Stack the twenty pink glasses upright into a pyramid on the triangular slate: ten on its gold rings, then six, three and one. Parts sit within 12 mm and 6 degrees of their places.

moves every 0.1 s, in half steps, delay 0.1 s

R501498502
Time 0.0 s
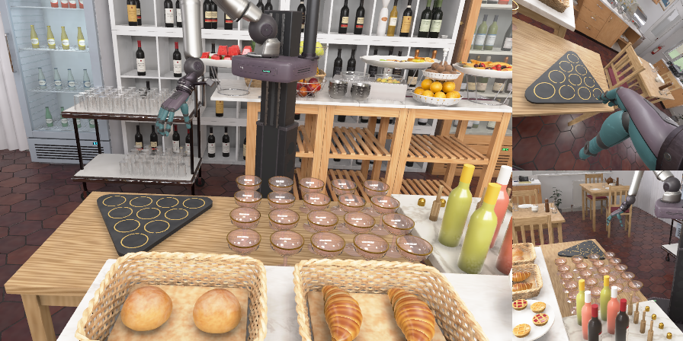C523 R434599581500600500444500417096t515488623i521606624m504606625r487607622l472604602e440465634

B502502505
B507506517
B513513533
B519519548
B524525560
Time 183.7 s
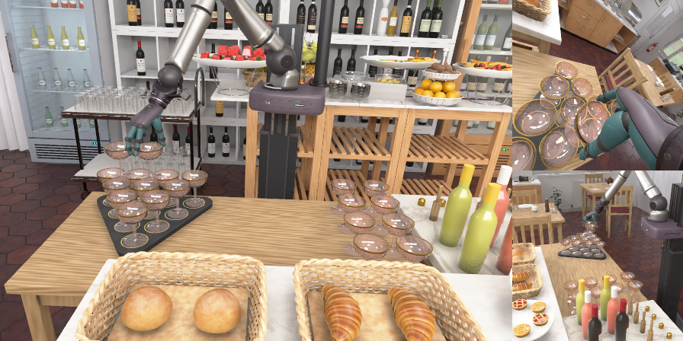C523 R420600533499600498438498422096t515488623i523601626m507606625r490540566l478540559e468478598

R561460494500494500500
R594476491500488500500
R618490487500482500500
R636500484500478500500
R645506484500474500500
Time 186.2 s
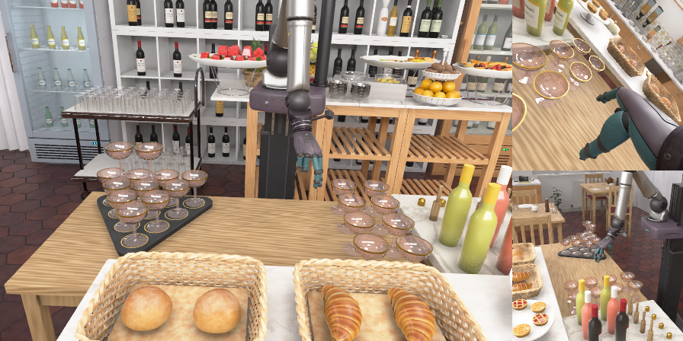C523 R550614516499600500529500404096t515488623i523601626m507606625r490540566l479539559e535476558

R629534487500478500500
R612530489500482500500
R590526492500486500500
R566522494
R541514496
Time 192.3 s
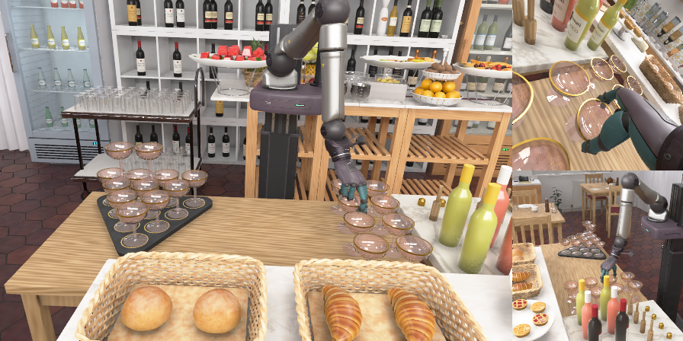C523 R581633512500600500545500411081t515498625i524599627m507590625r490540563l479539556e557495549

R450456515500508500500r500500497l500500498
R422452521500516500500r500500497l500500498
R397452521500522500500
R379454518500528500500m500487498r500501498l500501498
R367458514500532500500
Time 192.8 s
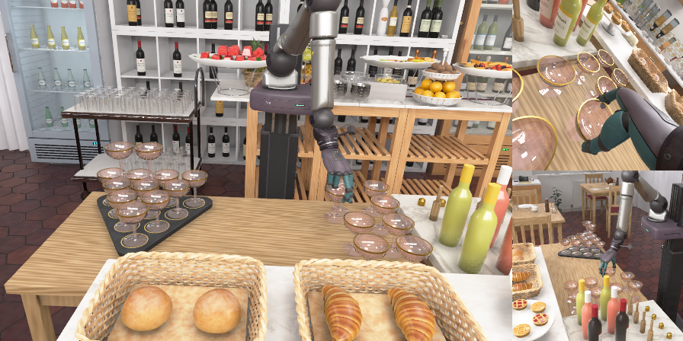C523 R565624515500600500535500406081t515498624i524599627m506590625r490540558l479540553e547485552

R363460509500534500500
R360462506500538500500i499493501r500501499l500501499
R358462500500540500500
R358464498500542500500
R360464493500542500500m500489499r499501499
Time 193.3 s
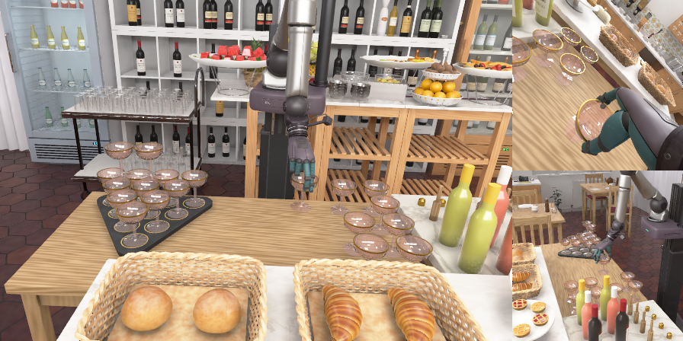C523 R537616515500600500509500400081t515497624i523599626m506589625r490541557l478542551e532478556

R359466492500544500500
R359464490500544500500
R360464487500546500500
R359464485500546500500
R359464485500548500500
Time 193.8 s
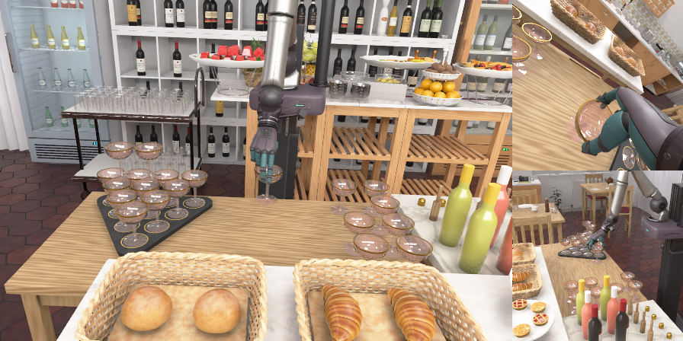C523 R509609513500600500478500402081t514497624i523599626m506589625r490542556l478542551e520473562

R359464485500548500500
R359466485500548500500
R361464485500548500500
R361466485501548502500
R359466485501548502500
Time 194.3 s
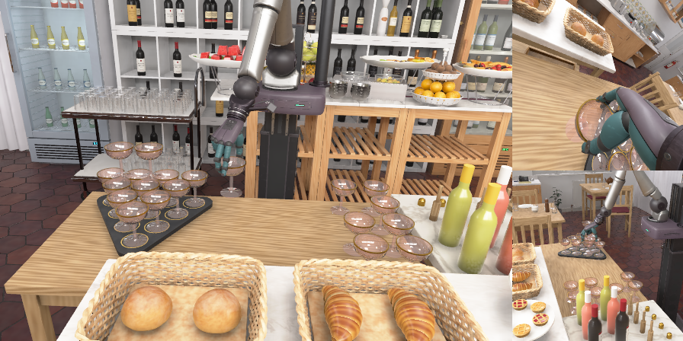C523 R481603510501600500447500415081t514497624i523599626m506589625r490542556l478542551e514471565

R360466487501546502500
R360466487498546501500
R359468490498544501500
R358470494498544501500
R357472497501542502500
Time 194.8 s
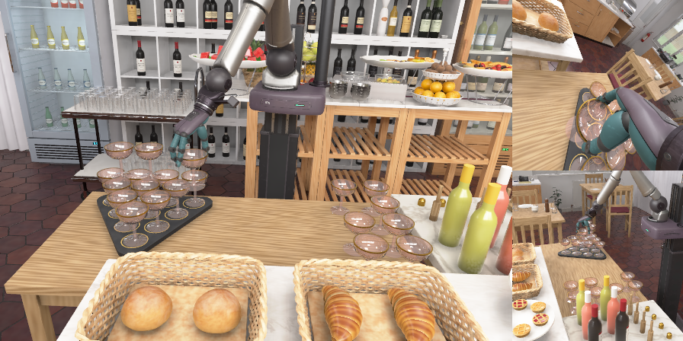C523 R452597507501600500423500436081t514497624i523599627m506589625r490542556l478542551e511474562

R358474500501540502500
R360476506501538502500
R360482512500534500500
R365488519498532501500
R376498526498528501500
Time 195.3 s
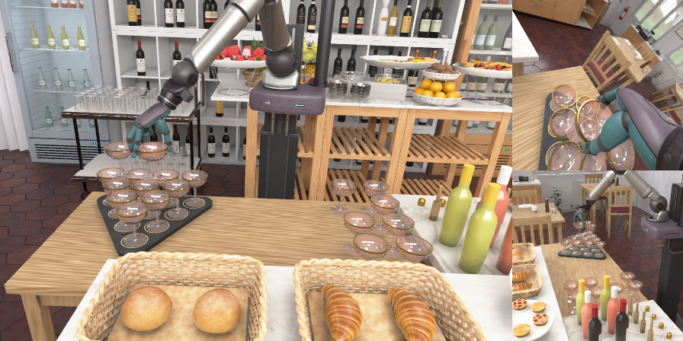C523 R424593508501600500409501459081t514497624i523599627m506589625r490542556l478542551e504482556

R396508530499522503500
R423518527501516502500
R450524521501510502500
R473524514
hold
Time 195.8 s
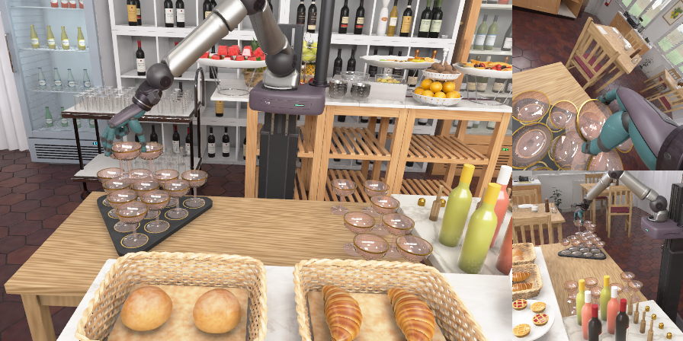C523 R408596513500600500405500469081t514497624i523599626m506589625r490542556l478542551e495489554

R498506505
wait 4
R503496501
R504496501
hold
hold
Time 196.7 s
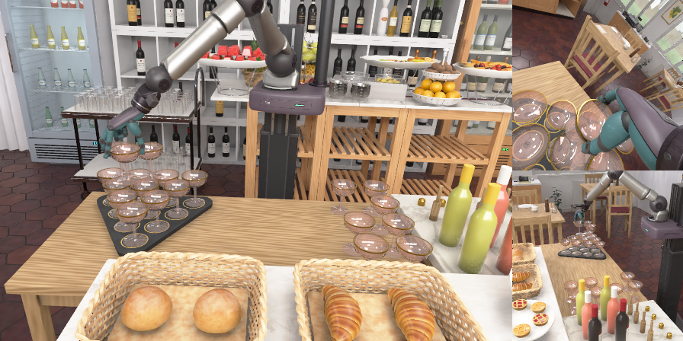C523 R407597513500600500405500469081t514497624i523599627m506589625r490542556l478542551e495490554

hold
hold
R499506503
R497516503498500501500
R497524503
R497524503
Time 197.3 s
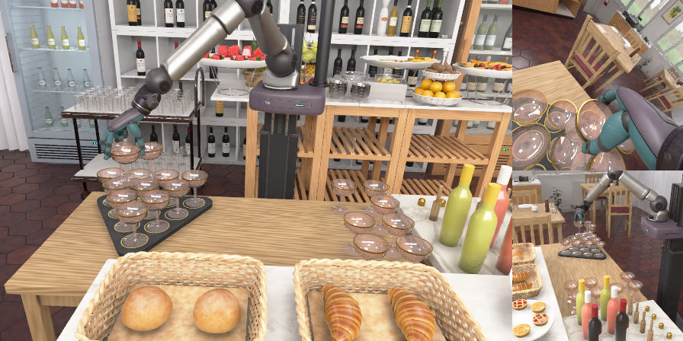C523 R407599513499600499405499470081t514497624i523599627m506589625r490542556l478542551e494491553

R499520503499498503500t501522502r500501499
R501516504
hold
hold
R501500502
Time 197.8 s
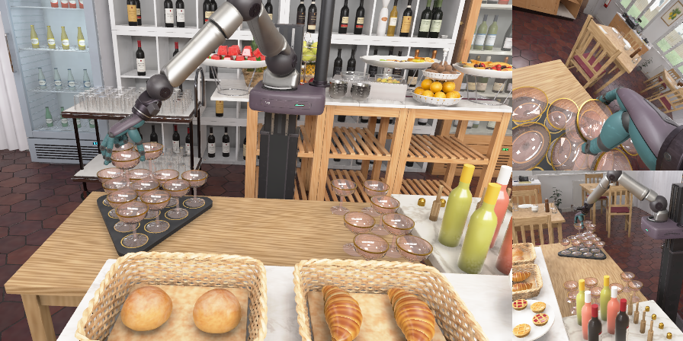C523 R407603513498600499405498469082t514497624i523599627m506589625r490543556l478542551e493492553

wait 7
R501500502t501511502i500497501m500495500
Rt501500500i500501500m500499500
Rt500498500i500502499m500502500
Rt500496500m500504500
Rt500493499i500503499m500515500r500499502l500499501
Rt501495499i500506499m500516500r501497503l500500503
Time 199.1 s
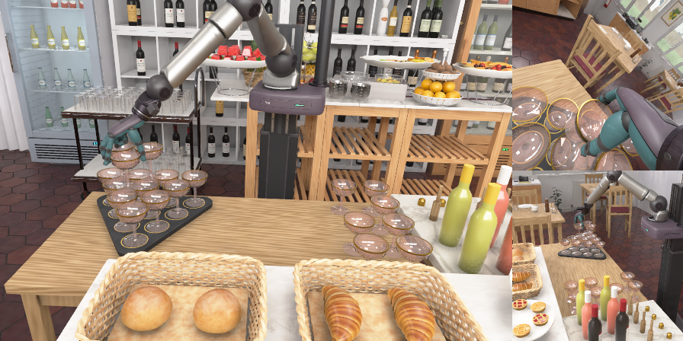C523 R407603513498600499405498469088t514492624i523599626m506591625r490543556l478542551e493493553

Rt501497499i501508498m500510500r500498506l500499503
Rt501499499r500499504l501498506
R501490502t500501500i500502499
R501472502r500500502l500500503
R510458503r500500502l500500502
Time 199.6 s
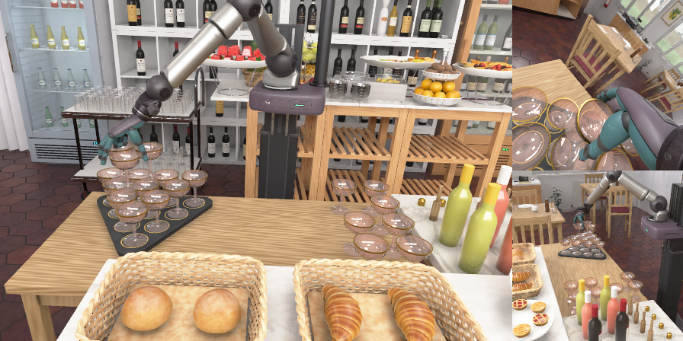C523 R407603513498600499405498469096t515487622i524606624m507606626r490540562l478539558e493492553

R523450507r500500502
R548454511499496498500r500500502
R577460516500490500500r500500502
R605468521500484500500r500500502
R627474524502476499500
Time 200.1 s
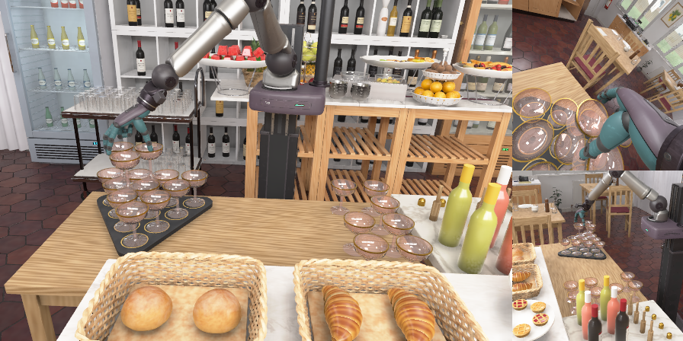C523 R413595514499600499406498467096t515488623i523606624m507606626r490540565l478539559e498485556

R640478526502472499500
R647482527502468499500
R649488527500466500500
R649494527500464500500
R647502527501462497500
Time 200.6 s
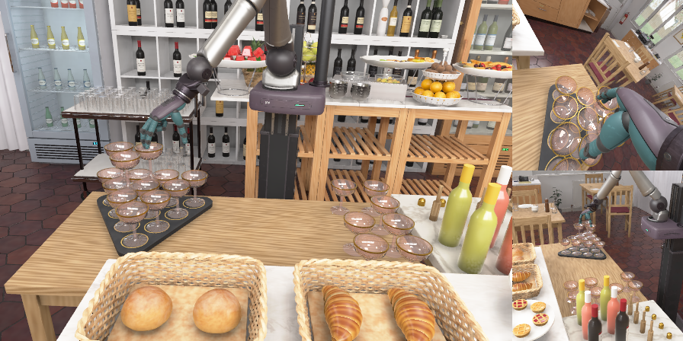C523 R440590519498600499414498450096t515488623i523606624m507606626r490540566l478539559e511471566

R647510527501460497500
R645518528501458497500
R645528528500456500500
R645536526500456500500
R643544527500456500500
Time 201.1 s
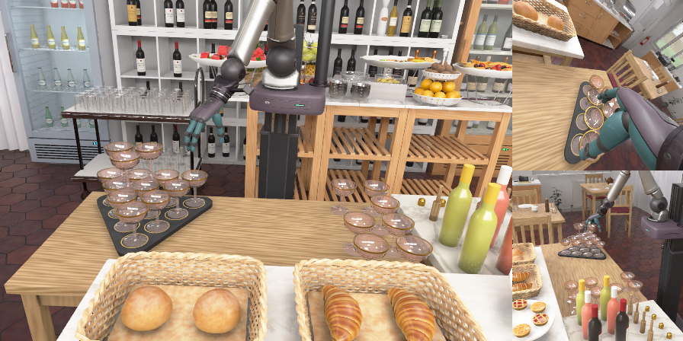C523 R473593524499600499433499425096t515488623i523606624m507606626r490540566l478539559e519464575

R640546526501456497500e523508481
R640546526501454497500
R641544527501454497500
R643542527499454498500
R643538527500454500500
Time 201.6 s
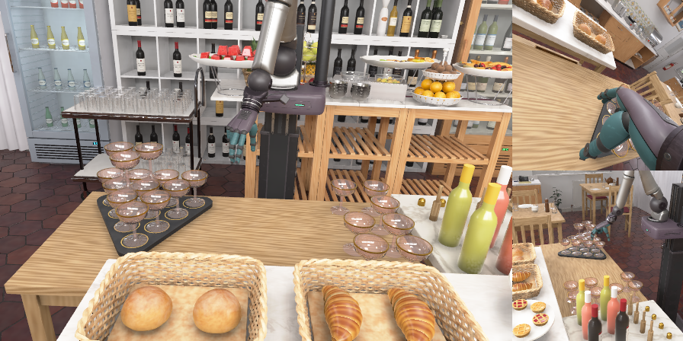C523 R499602528499600500457499410096t515488623i523606624m507606626r490540566l478539559e524466571

R643534527500456500500
R643530529500456500500
R643526529499458498500
R645524528499460498500
R645522528501460497500
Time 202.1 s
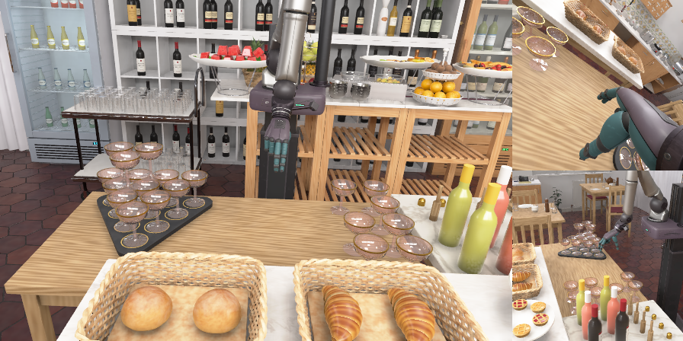C523 R531609533499600499490499401096t515488623i523606624m507606626r490540566l478539559e539471565

R645522528502462499500
R645522526500462500500
R643524527500466500500
R640526526499468498500
R627530526499472498500
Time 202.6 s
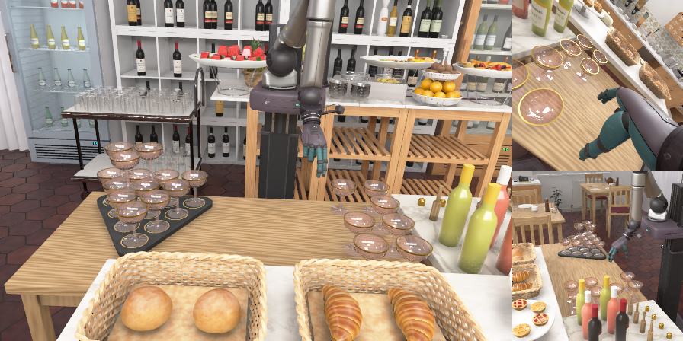C523 R561614538499600500516500401096t515488623i523606624m507606626r490540566l478539559e557476566

R610534523499478498500
R582538518500484500500
R555538513502490499500
R530530507
R511518502
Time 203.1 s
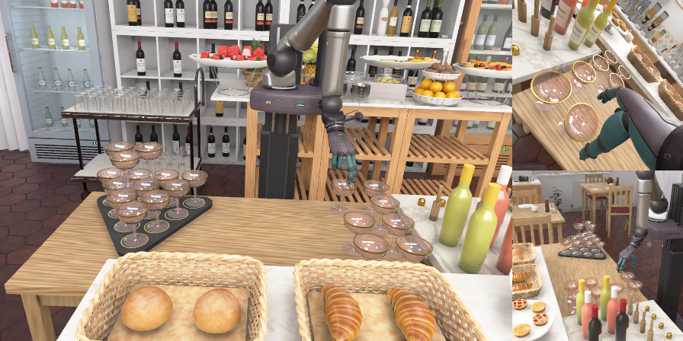C523 R580621541499600500529500404096t515488623i523606624m507606626r490540566l478539559e567482566

hold
hold
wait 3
R497498503
R494498502
hold
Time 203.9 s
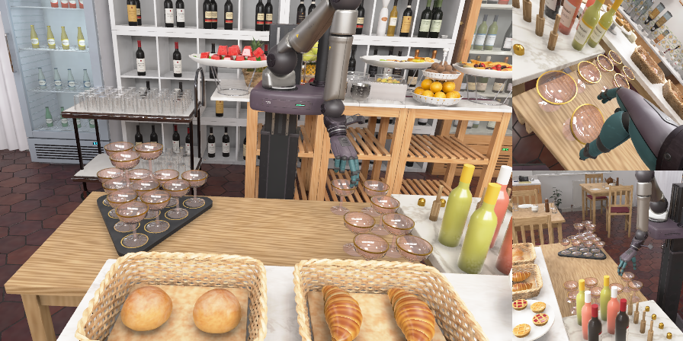C523 R581623542500600500529500404096t515488623i523606624m507606626r490540566l478539559e569484565

R496498501
hold
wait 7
R499514503e515518495
R499530503
R499542503
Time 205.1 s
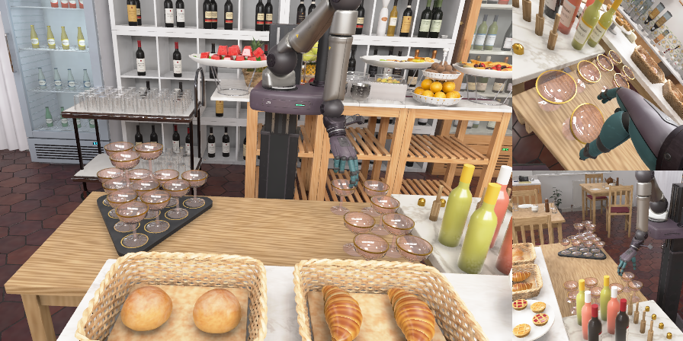C523 R581624541500600500529500404096t515488623i523606624m507606626r490540566l478539559e569484564

R499544503
R499538503
R499530503
R499518503
hold
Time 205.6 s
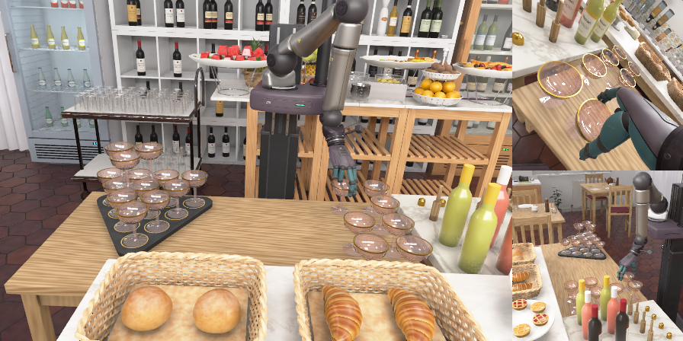C523 R581632542500600500529501404096t515488623i523606624m507606626r490540566l478539559e573493560

R499502503
hold
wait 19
Rt500502501i500499501m500499500
Rt500511502i500490502m500495500
Rt500510501i500491501
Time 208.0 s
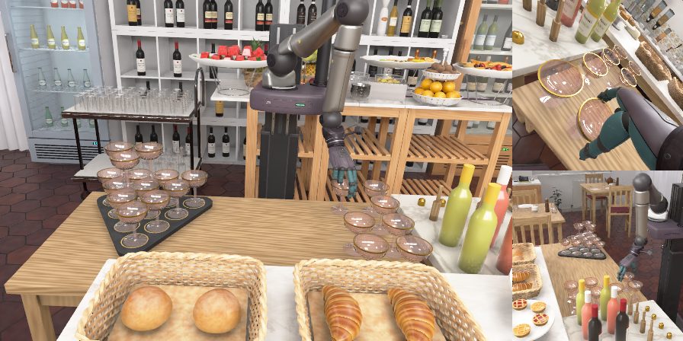C523 R581633542500600500529500404096t515488623i523606624m507606626r490540566l478539559e573494559

hold
Rt500498500i500502500m500496500
hold
Rm500496499
Rm500496500
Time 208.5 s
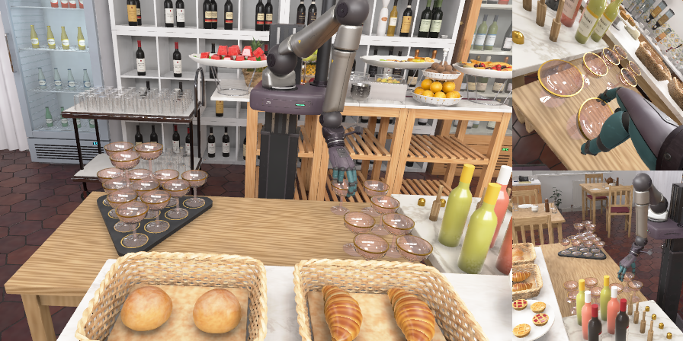C523 R581633542500600500529500404090t515494624i523600625m506598626r490540566l478539559e573494559

Rm500495500
Rm500495500
Rm500495500
Rm500500499
Rt500509502i500496501m500497500r500500499
Rt500517502i500492501m500493499r500500497l501500498
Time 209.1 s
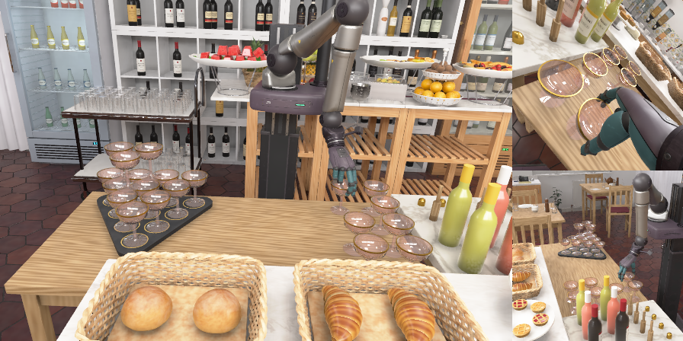C523 R581633542500600500529500404087t515494624i523600626m506593625r490540566l478539559e573494559

Rt501521502i500490502m500489500
R492492501m500488499r500500497l501501497
R480482498i499491501m500487499r500500497
R459472493499504498500t500517501i499490501r500500497l500500498
R437464490499508498500r500500497l500500498
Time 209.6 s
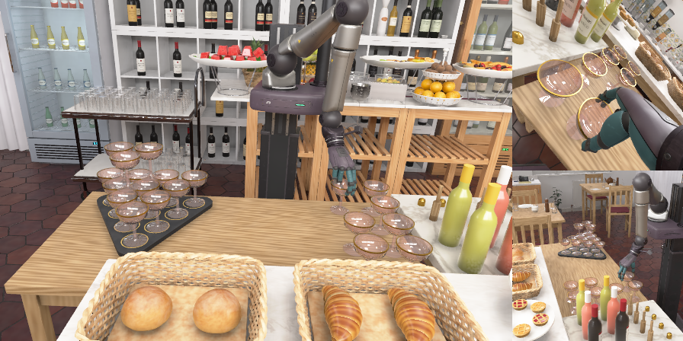C523 R580632542500600500530500404080t515499625i524597626m506592625r490540562l479540556e572493559

R414458485500514500500
R394454482500520500500t500518501i499493501r500501497l500501498
R380452478500526500500
R369454477500530500500
R365454477500532500500r500501498l500501498
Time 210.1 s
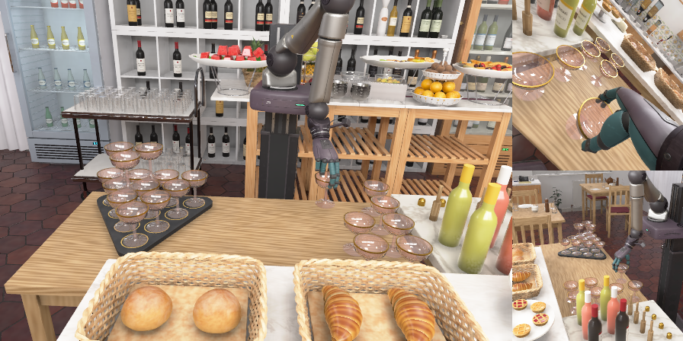C523 R561623538500600500517500402079t515500625i523596626m506592625r490541558l478541553e556484557

R363456478500532500500
R362456476498532501500
R361458478498534501500t499517501r499502499
R362458476498534501500
R362460476500534500500
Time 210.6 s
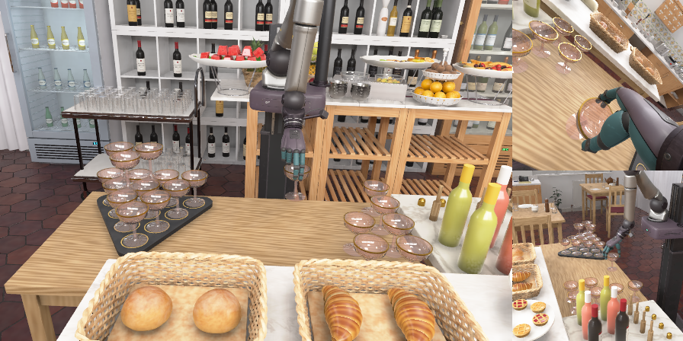C523 R533615532500600500495500400079t515500625i523596626m506592625r490543556l478542551e536475559

R362460476500534500500
R362460476501532502500
R361460476501532502500
R361460476501530502500
R365462477500530500500
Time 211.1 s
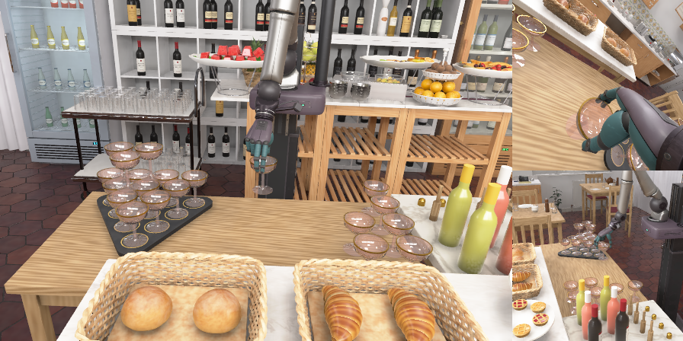C523 R506607527500600500472500404079t515500625i523595626m506592625r490543556l478542551e521469566

R372466479500526500500
R374468478498524501500
R371470477498524501500
R367470476498522501500
R362472476500522500500
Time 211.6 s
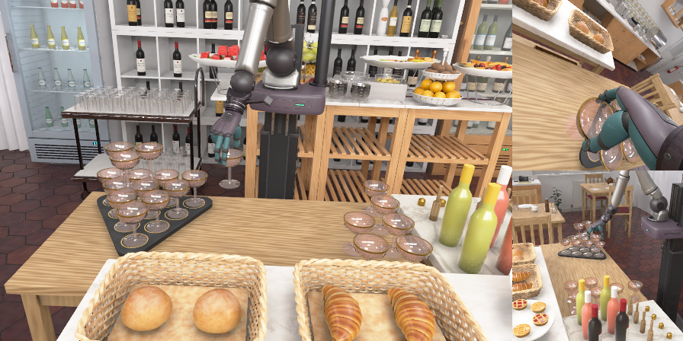C523 R482601523500600500456500410079t515500625i523595626m506592625r490543556l478542551e510467571

R361472476500520500500
R359474477501518502500
R361478476501516502500
R365480477499514503500
R376486477498512501500
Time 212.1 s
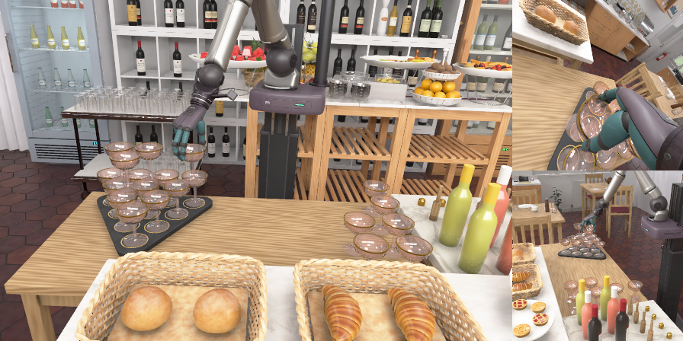C523 R451596517500600501444500417079t515500625i523595626m506592625r490543556l478542551e491470578

R392492482498510501500
R417502486
R442510491500504500500
R466512495
hold
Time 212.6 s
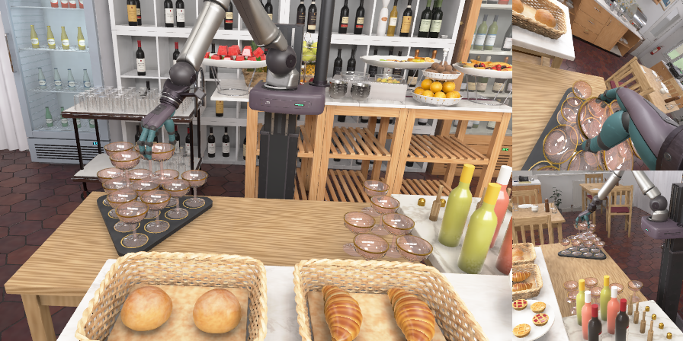C523 R433596514500600500439500421079t515500625i523595626m506592625r490543556l478542551e480475582

hold
hold
R501498502
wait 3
R503496501
R504496501
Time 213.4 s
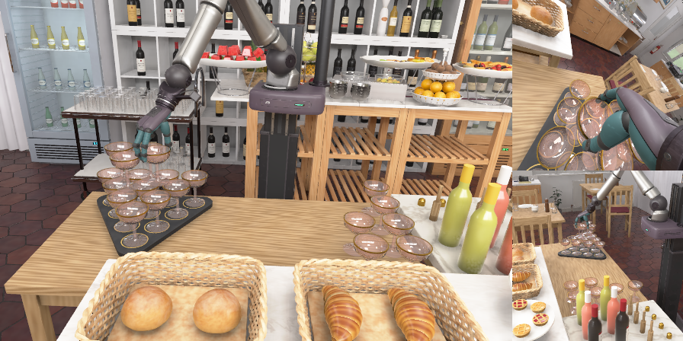C523 R431597513500600500439500421079t515500625i523595626m506592625r490543556l478542551e478477582

hold
hold
hold
hold
R501506504501500502500
R502516506503498501500
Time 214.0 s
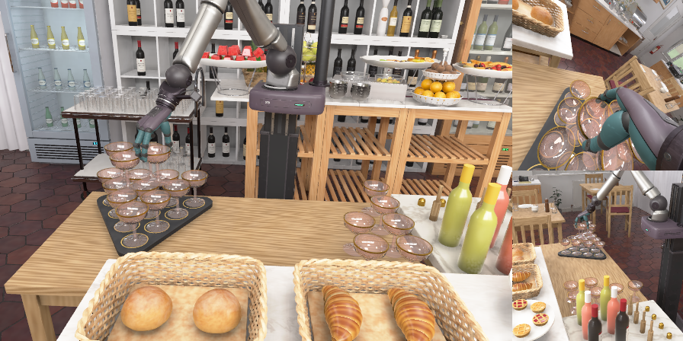C523 R431597513500600500439500421079t515500625i523595626m506592625r490543556l478542551e478477582

R502522506503498503500
R501524504
R501520504
R503516503
hold
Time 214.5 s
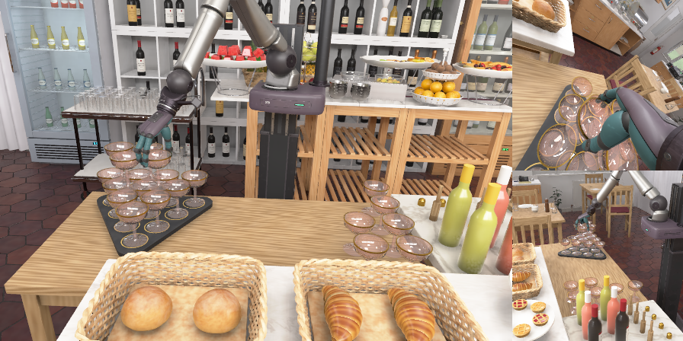C523 R431602514499600502440501420079t515500625i523595626m506592625r490543556l478542551e479479577

R503502501
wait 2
R501498502t500508501i500496501m500494500
Rt501500500i500499500m500499500
Rt500498500i500502500m500502500
R501498502t500497500i500501501m500504500
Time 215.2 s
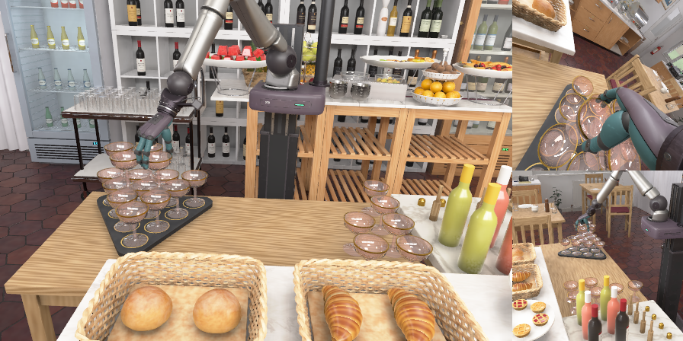C523 R431603514499600502440501420081t515498625i523596626m506592625r490543556l478542551e479479577

Rt500493499i500504500m500514500r500499502l500499501
Rt500492498i500506499r501496503l501498505
Rt500493498i500508498r500499505l500499503
Rt500497499i500505498r500499503l501498503
Ri500501500r500501505l501498503
